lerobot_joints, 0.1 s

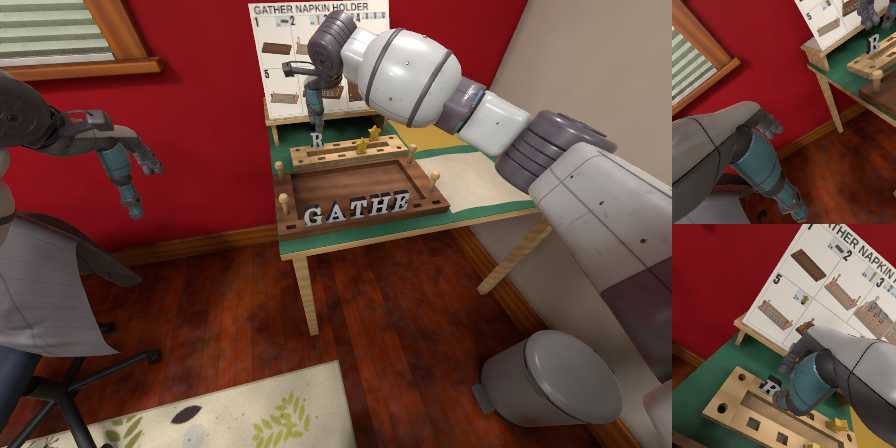R joints 113 32 -67 83 48 -76 46, 963 -126 122, 6 0 -100, 100 1 6, 28, tips 21 33 153, 30 82 154, 5 82 155. L joints 82 49 -27 120 48 -98 40, 731 279 135, 0 0 -100, -100 0 0, 119, tips 22 14 152, 30 -130 154, 6 -130 154. Torso joints 273. Base. Camera 257 -18 459, 65 -15 -75, -23 -97 0
{"right_j1.pos": 113.3, "right_j2.pos": 32.2, "right_j3.pos": -66.8, "right_j4.pos": 82.9, "right_j5.pos": 47.9, "right_j6.pos": -75.6, "right_j7.pos": 45.9, "right_grip.pos": 24, "right_thumb_x.pos": 21.4, "right_thumb_y.pos": 33.3, "right_thumb_z.pos": 153.3, "right_index_x.pos": 30.1, "right_index_y.pos": 82.4, "right_index_z.pos": 154.2, "right_middle_x.pos": 5.4, "right_middle_y.pos": 81.9, "right_middle_z.pos": 154.7, "left_j1.pos": 81.7, "left_j2.pos": 49.0, "left_j3.pos": -27.0, "left_j4.pos": 120.0, "left_j5.pos": 47.5, "left_j6.pos": -98.2, "left_j7.pos": 39.9, "left_grip.pos": 100, "left_thumb_x.pos": 21.5, "left_thumb_y.pos": 13.6, "left_thumb_z.pos": 151.9, "left_index_x.pos": 29.9, "left_index_y.pos": -129.6, "left_index_z.pos": 153.6, "left_middle_x.pos": 5.8, "left_middle_y.pos": -130.1, "left_middle_z.pos": 154.5, "t1.pos": 272.9, "forward.pos": 0.0, "left.pos": 0.0, "turn_left.pos": 0.0}

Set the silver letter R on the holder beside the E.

{"right_j1.pos": 113.4, "right_j2.pos": 30.6, "right_j3.pos": -68.2, "right_j4.pos": 79.7, "right_j5.pos": 47.2, "right_j6.pos": -73.0, "right_j7.pos": 45.8, "right_grip.pos": 24, "right_thumb_x.pos": 21.6, "right_thumb_y.pos": 33.4, "right_thumb_z.pos": 153.3, "right_index_x.pos": 30.1, "right_index_y.pos": 82.5, "right_index_z.pos": 154.2, "right_middle_x.pos": 5.4, "right_middle_y.pos": 82.0, "right_middle_z.pos": 154.7, "left_j1.pos": 81.7, "left_j2.pos": 49.0, "left_j3.pos": -27.0, "left_j4.pos": 120.0, "left_j5.pos": 47.5, "left_j6.pos": -98.1, "left_j7.pos": 39.9, "left_grip.pos": 100, "left_thumb_x.pos": 21.5, "left_thumb_y.pos": 13.6, "left_thumb_z.pos": 151.9, "left_index_x.pos": 29.9, "left_index_y.pos": -129.6, "left_index_z.pos": 153.6, "left_middle_x.pos": 5.8, "left_middle_y.pos": -130.1, "left_middle_z.pos": 154.5, "t1.pos": 273.3, "forward.pos": 0.1, "left.pos": 0.0, "turn_left.pos": 0.0}
